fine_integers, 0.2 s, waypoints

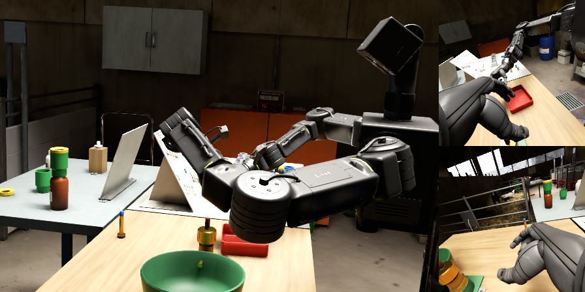R 481 -53 960, 4 82 -58, 100 -5 0, 27, tips 12 12 104, 12 66 105, 5 36 62, -8 33 56, -18 33 50. L 415 131 1046, -45 -19 -87, -23 97 -10, 55, tips 13 -6 105, 20 -74 105, 5 -73 105, -8 -34 56, -18 -33 50. Base. Camera 121 1199 1339, 28 -94 -18, -95 -29 6
48106,-5318,96012,-16911,-16100,-8755,2651,1240,1222,10433,1235,6617,10534,520,3648,6223,-840,3348,5573,-1820,3269,5038,41458,13123,104594,2725,-26273,2078,5529,1267,-563,10467,1979,-7359,10527,519,-7346,10519,-849,-3362,5567,-1819,-3306,5017,0,0,0

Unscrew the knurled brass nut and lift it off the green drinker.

48127,-5324,96060,-16961,-16016,-8851,2676,1224,1193,10434,1229,6636,10535,591,3650,6236,-854,3335,5557,-1722,3226,5058,43508,11177,101199,-5764,-28732,1029,5517,1282,-623,10458,1976,-7377,10526,517,-7311,10529,-857,-3377,5558,-1793,-3313,5020,21,15,-1
